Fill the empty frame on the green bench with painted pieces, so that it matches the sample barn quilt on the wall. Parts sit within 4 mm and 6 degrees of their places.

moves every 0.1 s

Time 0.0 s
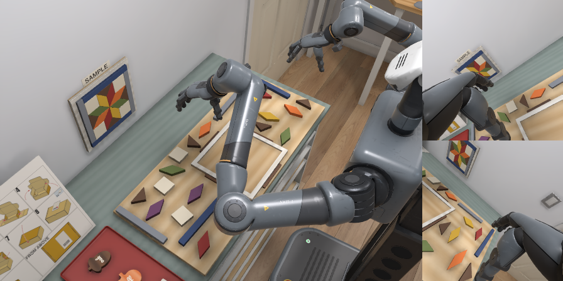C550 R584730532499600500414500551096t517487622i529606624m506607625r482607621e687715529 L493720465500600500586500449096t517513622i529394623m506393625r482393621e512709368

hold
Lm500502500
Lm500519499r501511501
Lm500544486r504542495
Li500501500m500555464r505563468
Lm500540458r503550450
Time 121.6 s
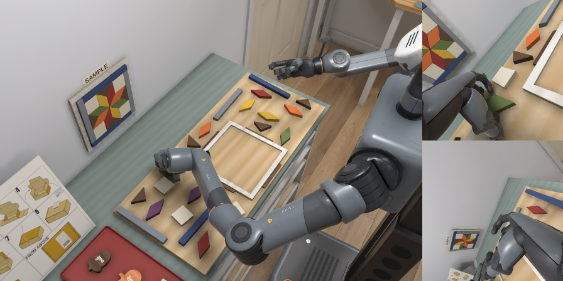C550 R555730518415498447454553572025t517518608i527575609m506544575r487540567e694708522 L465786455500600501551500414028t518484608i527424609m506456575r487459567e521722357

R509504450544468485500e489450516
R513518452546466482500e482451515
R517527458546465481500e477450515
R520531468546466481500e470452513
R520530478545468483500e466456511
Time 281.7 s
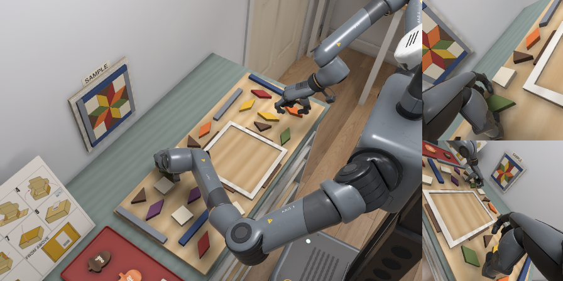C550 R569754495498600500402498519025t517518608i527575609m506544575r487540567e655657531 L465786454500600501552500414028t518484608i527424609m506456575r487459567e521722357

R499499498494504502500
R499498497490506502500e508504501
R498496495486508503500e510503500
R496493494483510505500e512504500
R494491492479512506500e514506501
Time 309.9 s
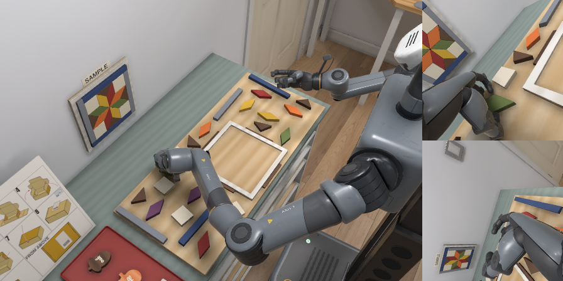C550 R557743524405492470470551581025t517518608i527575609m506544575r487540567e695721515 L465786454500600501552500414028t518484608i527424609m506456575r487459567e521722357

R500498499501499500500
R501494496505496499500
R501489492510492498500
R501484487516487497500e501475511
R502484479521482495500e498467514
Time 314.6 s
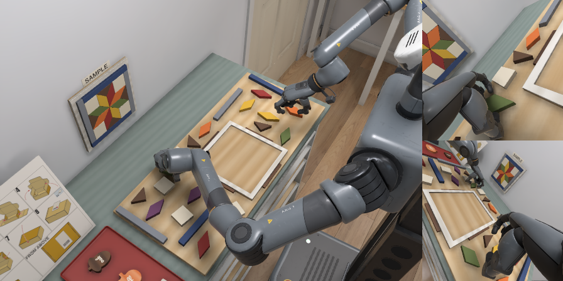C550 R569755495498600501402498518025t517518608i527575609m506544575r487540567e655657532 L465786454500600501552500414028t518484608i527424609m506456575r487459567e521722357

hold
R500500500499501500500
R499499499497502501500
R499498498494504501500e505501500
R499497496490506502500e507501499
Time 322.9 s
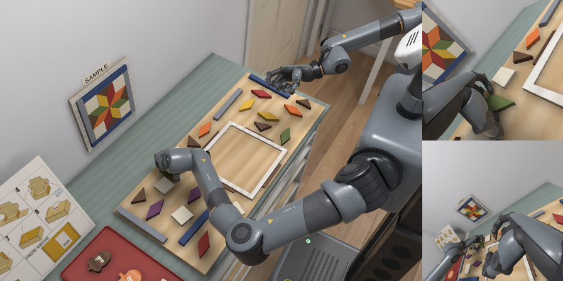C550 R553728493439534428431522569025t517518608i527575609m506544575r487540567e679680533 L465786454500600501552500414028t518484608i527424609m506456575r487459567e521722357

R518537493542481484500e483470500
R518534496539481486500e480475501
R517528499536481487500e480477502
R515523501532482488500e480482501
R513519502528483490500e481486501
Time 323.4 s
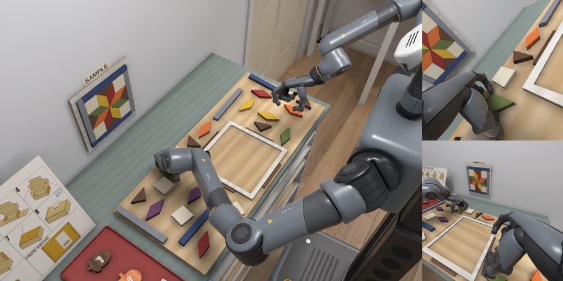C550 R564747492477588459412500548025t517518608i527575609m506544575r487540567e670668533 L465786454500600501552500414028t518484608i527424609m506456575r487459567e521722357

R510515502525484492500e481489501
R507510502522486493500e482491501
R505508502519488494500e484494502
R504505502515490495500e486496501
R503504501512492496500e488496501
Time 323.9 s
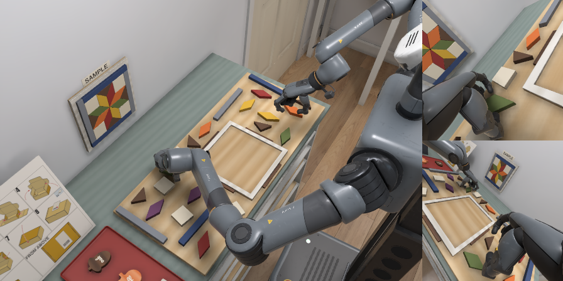C550 R568753495496600492403498525025t517518608i527575609m506544575r487540567e661664534 L465786454500600501552501414028t518484608i527424609m506456575r487459567e521722357

R502502501509494498500e492497500
R501501500506496499500
R500500500
hold
hold
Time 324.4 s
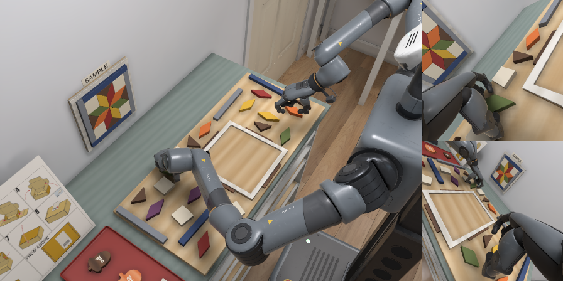C550 R569754495498600502402498518025t517518608i527575609m506544575r487540567e658663534 L465786454500600501552500414028t518484608i527424609m506456575r487459567e521722357

R500507500
R500515500
R500526500e472491498 L499500500
R500533500e461489496
R499533500e461495497
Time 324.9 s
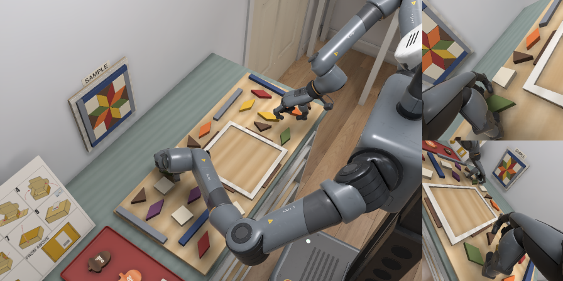C550 R569764496498600501402498518025t517518608i527575609m506544575r487540567e647660533 L465786454500600501552500414028t518484608i527424609m506456575r487459567e521722357

R500529499e469504500
R500519499500500500500
R501510500
R501504500
hold
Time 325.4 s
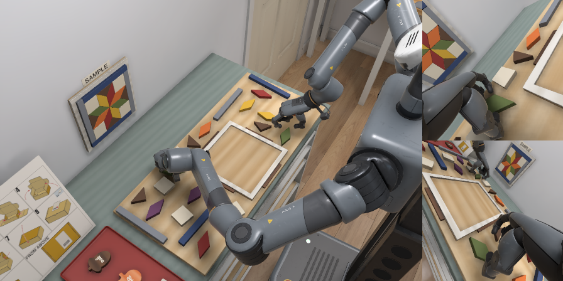C550 R569774495499600501402499518025t517518608i527575609m506544575r487540567e637662533 L465786455500600501552500414028t518484608i527424609m506456575r487459567e521722357

R500500500
hold
hold
R500493500
R500485500
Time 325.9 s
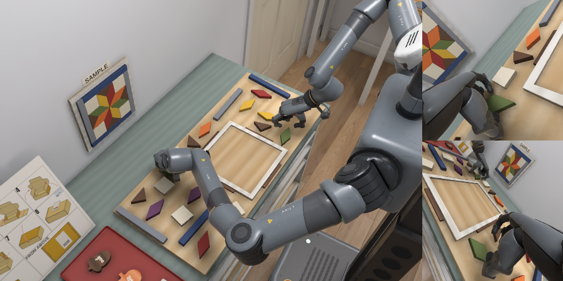C550 R568772495499600502402498518025t517518608i527575609m506544575r487540567e638661533 L465786455500600501552500414028t518484608i527424609m506456575r487459567e521722357

R500475501
R501468501
R501467500
R500472499
R499481500e519502500
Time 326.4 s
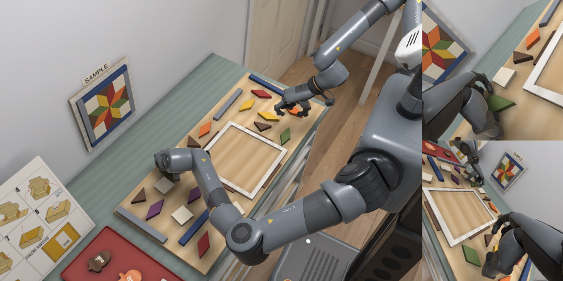C550 R569756495498600501402498518025t517518608i527575609m506544575r487540567e652656531 L465786455500600501552501414028t518484608i527424609m506456575r487459567e521722357

R499490500
R500496500
hold
hold
R500500500
hold
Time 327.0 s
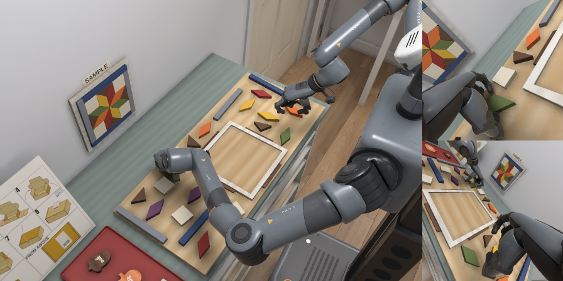C550 R569755495499600501402498518025t517518608i527575609m506544575r487540567e655657531 L465786454500600501552500414028t518484608i527424609m506456575r487459567e521722357

R500499500498502500500
R501499498492506500500
R501498497484513501500
R501497495476520502500e519511503
R499494494468526503500e524515503
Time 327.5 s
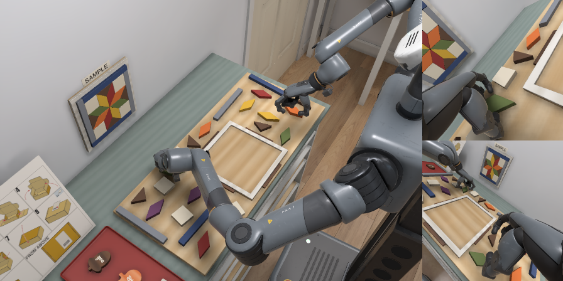C550 R569753493493596474408504540025t517518608i527575609m506544575r487540567e660661532 L465786455500600501552500414028t518484608i527424609m506456575r487459567e521722357

R494488494461532504500e530522503
R490482497453537506500e535530501
R485476503447541508500e538535499
R482471513442544509500e537540496
R480469523437545510500e536545494
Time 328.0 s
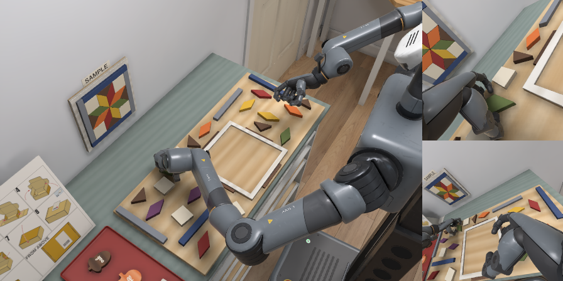C550 R560739494442537428449552568025t517518608i527575609m506544575r487540567e678677532 L465786455500600501552500414028t518484608i527424609m506456575r487459567e521722357

R482472536434546511500e533549490
R487480547434545511500
R494491552434543511500
R500503553437540510500
R505516549441536510500
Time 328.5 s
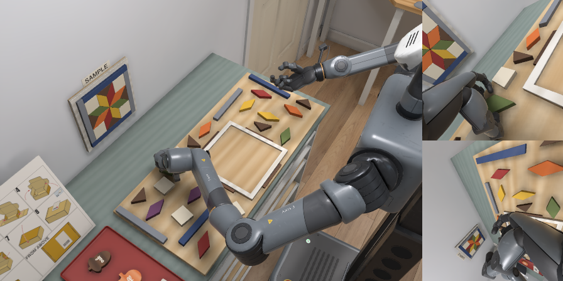C550 R555732522406465499465594502025t517518608i527575609m506544575r487540567e692703525 L465786455500600501552500414028t518484608i527424609m506456575r487459567e521722357

R508526541446532509500
R509531530452527507500
R509531520460522505500
R507527512470517503500
R505520506480512502500
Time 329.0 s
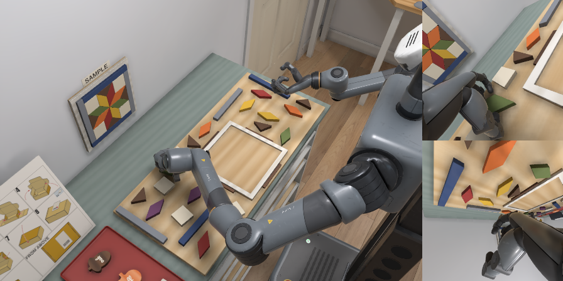C550 R560748536423478560445571456025t517518608i527575609m506544575r487540567e695722515 L465786454500600501552500414028t518484608i527424609m506456575r487459567e521722357

R503511502489506501500
R501504501
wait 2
R500500500500500500500
hold
R500499499501500500500
R500495499505498499500
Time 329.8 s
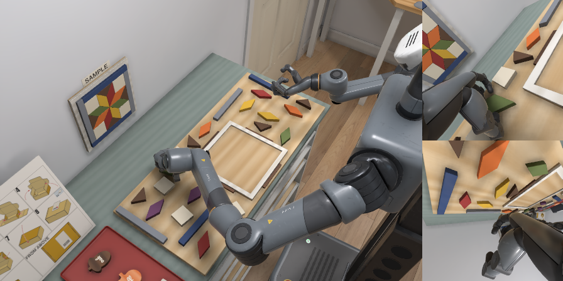C550 R560750537426481564443568454025t517518608i527575609m506544575r487540567e695724514 L465786454500600501552500414028t518484608i527424609m506456575r487459567e521722357

R499487498513494498500
R498478495523488497500
R496470490535482495500
R495467480545476493500
R495469468554470491500
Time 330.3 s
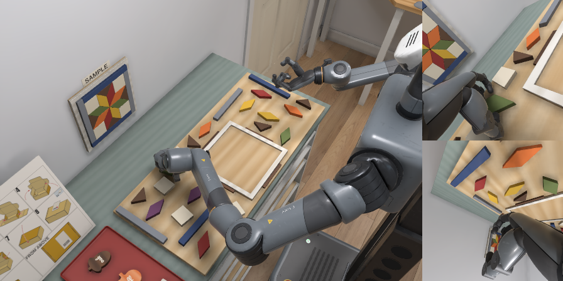C550 R558737531411464528459589482025t517518608i527575609m506544575r487540567e696712519 L465786455500600501552500414028t518484608i527424609m506456575r487459567e521722357

R496477457562464489500
R499490448567459487500
R504506445570455486500e481445519
R510519448572451486500e474446518
R516528456570449486500e468453515
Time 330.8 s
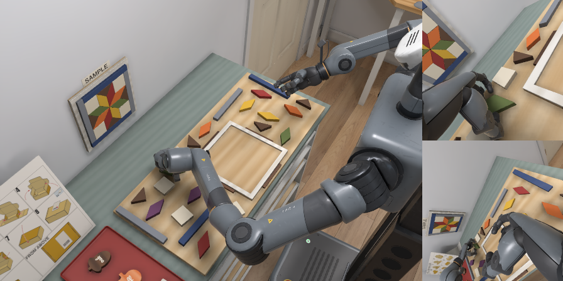C550 R560736502426518436461566564025t517518608i527575609m506544575r487540567e688685528 L465786455500600501552500414028t518484608i527424609m506456575r487459567e521722357

R519531469567449487500e464458512
R518529482562450489500
R514524492556454491500
R508517498549459493500e461474505
R502510501541465495500e465482503
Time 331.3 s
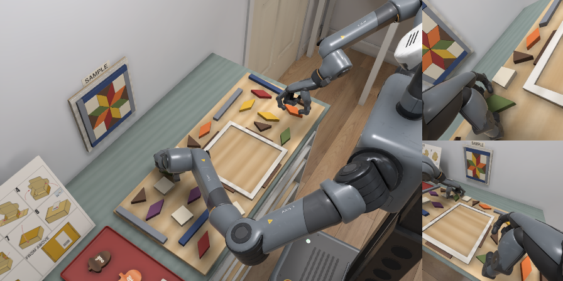C550 R569752494490594467412507547025t517518608i527575609m506544575r487540567e668667533 L465786455500600501552500414028t518484608i527424609m506456575r487459567e521722357

R499505501532473497500e472488502
R497501501522481499500e480491501
R498500500513488499500
hold
hold
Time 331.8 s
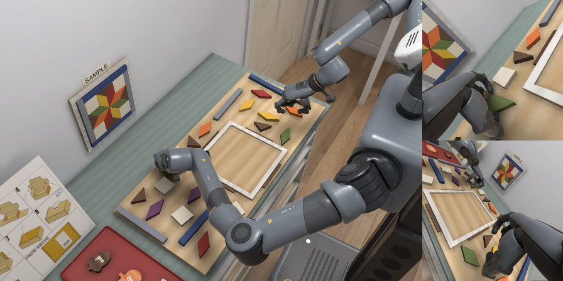C550 R569754495499600502402499517025t517518608i527575609m506544575r487540567e658663534 L465786454500600501552500414028t518484608i527424609m506456575r487459567e521722357

hold
R500507500
R500515500e485494499
R500526500e472490498
R499533500e462490497
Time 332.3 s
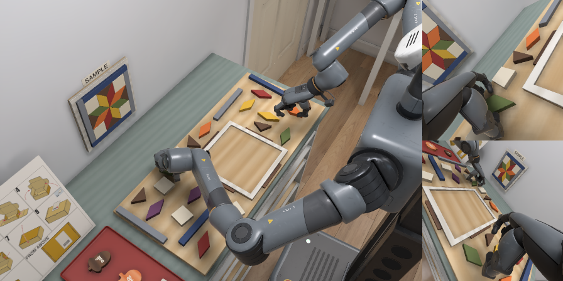C550 R569760495499600501402499518025t517518608i527575609m506544575r487540567e652661534 L465786455500600501552500414028t518484608i527424609m506456575r487459567e521722357

R500533500e461495497
R500528500e470503499
R500519499e482507501 L501500500
R501511499e491506501
Re497502501
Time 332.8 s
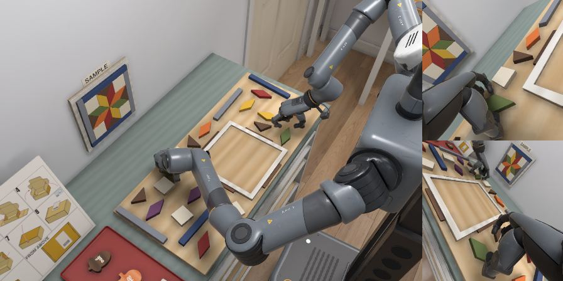C550 R569773495499600501402499518025t517518608i527575609m506544575r487540567e638662533 L465786455500600501551500414028t518484608i527424609m506456575r487459567e521722357

R500501500
hold
hold
hold
hold
